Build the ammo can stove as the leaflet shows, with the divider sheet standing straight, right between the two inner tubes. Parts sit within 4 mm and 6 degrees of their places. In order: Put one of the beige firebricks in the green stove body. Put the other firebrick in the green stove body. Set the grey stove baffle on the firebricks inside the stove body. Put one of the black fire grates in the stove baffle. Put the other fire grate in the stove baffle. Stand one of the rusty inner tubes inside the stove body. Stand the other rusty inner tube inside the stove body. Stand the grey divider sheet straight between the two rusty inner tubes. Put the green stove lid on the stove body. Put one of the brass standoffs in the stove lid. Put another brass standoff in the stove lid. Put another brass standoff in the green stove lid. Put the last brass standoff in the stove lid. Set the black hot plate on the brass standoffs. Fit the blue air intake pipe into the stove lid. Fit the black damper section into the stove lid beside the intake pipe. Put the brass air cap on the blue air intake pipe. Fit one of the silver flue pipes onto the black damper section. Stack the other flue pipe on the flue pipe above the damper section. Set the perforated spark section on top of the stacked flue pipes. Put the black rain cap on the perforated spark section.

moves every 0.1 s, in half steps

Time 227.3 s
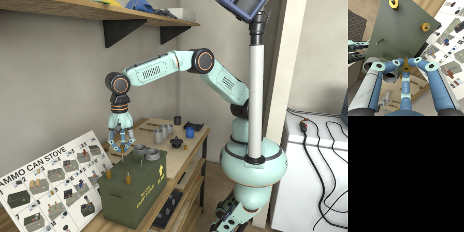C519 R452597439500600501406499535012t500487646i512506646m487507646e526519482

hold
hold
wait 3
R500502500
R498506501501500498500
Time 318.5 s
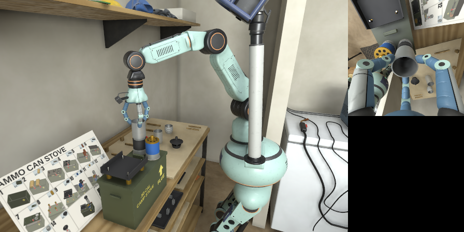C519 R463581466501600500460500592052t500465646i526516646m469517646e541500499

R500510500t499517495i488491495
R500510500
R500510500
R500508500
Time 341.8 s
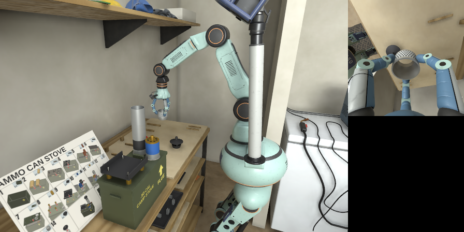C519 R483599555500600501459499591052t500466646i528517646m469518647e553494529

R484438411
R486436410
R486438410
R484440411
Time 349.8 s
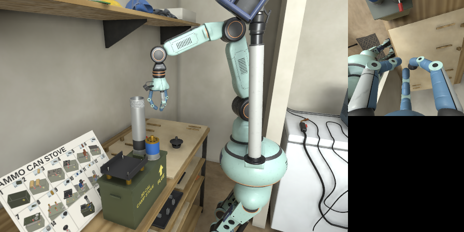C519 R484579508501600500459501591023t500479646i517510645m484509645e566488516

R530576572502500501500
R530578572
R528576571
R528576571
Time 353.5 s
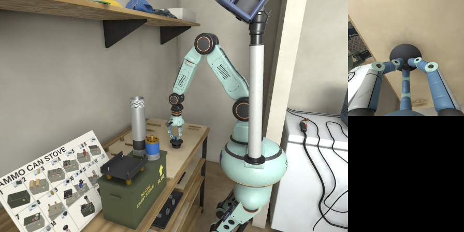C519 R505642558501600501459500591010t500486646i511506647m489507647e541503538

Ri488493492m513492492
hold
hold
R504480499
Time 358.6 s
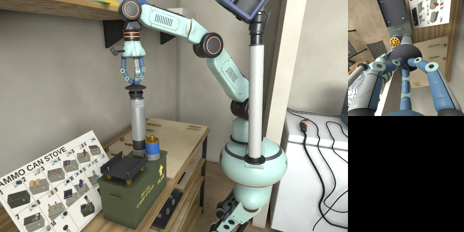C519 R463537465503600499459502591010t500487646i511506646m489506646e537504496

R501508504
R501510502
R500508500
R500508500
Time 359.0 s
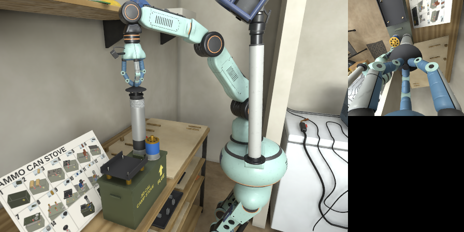C519 R463539466503600499459502591010t500487646i511506646m489506646e538503497

R500508500
R500510500
R500510500
R500510500
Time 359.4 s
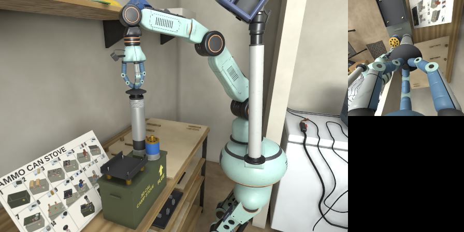C519 R463542466503600499459502591010t500487646i511506646m489506646e539502497

R500510500
R500508500i484489489
R500510500
R500500500
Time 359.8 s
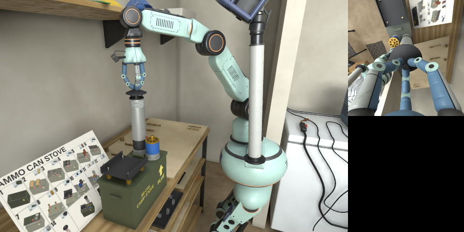C519 R463542466503600499459502591010t500487646i511506646m489506646e539502497

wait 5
Rt500508496i492494496m509493495
Rt500499500i499500500m501500500
Rt500498500i502501500m498501500
Rt500496500i503502500m497502500
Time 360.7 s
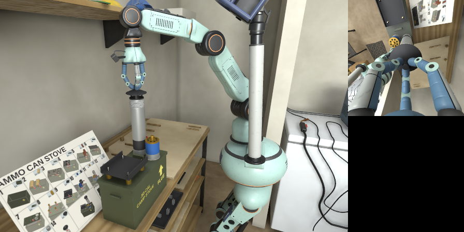C519 R463542466503600499459502591013t500485647i512507647m488507647e539502497

Rt500494499i506503499m494503499
Rt500494500i505503500m494503500
Rt500497500m496502500
hold
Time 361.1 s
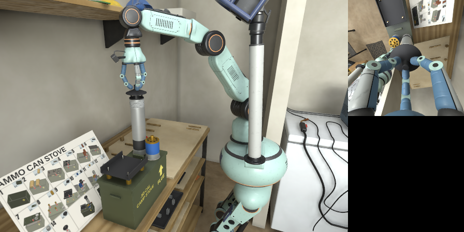C519 R463542466503600499459502591025t500479646i517510646m482510646e539502497

R500492500
R500478500
R500468500
R500464500
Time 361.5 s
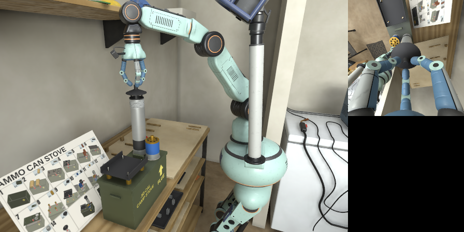C519 R463538466503600499459502591026t500479646i518510646m482510647e538503497

R500470500
R500486500499500498500
hold
hold
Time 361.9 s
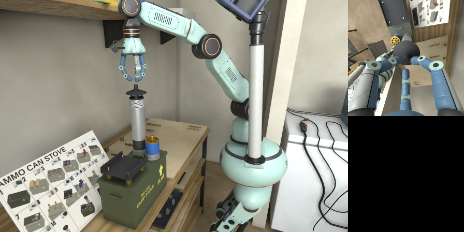C519 R463534466504600499459502591026t500479646i518510646m482510647e535505495

hold
hold
R505492509t500488500i511507500m489507500
R509486524t500483500i515509500m485509500
R520496544501500502500m487508500
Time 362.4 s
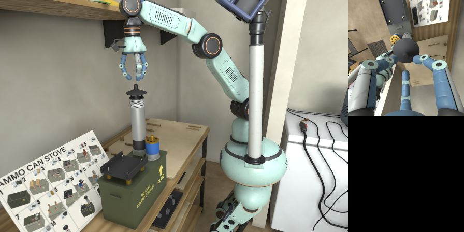C519 R464533468504600499459502591044t500469647i525515646m474515647e537504497

R527516563
R535530573501500502500
R536540577
R536544577
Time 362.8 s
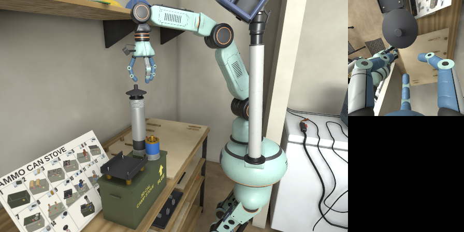C519 R471539483502600499459502591060t500462646i533519646m467519647e551494507

R533544576502500501500
R533544576
R535544573501500502500
R531542570
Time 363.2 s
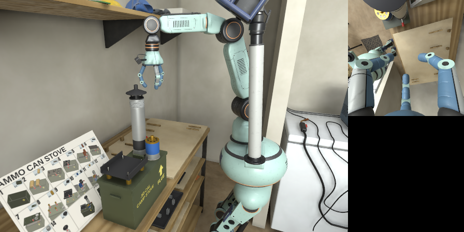C519 R478549500501600499459501591060t500462646i533519646m467519647e564489514

R526534559
R520526544
R513518529502500501500
R506508513
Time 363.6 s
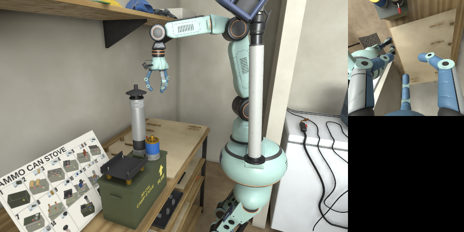C519 R483555510500600500459501591060t500462646i533519646m467519647e570487516

hold
R500500500
hold
hold
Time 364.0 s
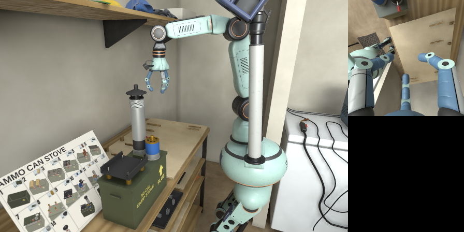C519 R483555511500600500459500591060t500462646i533519646m467519647e570487516

hold
hold
hold
hold
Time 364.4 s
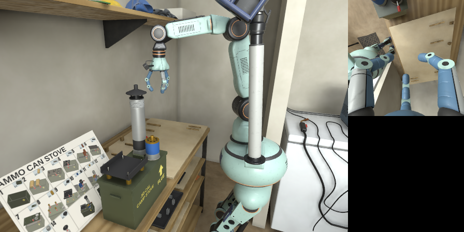C519 R483555511500600500459500591060t500462646i533519646m467519647e570487516

done
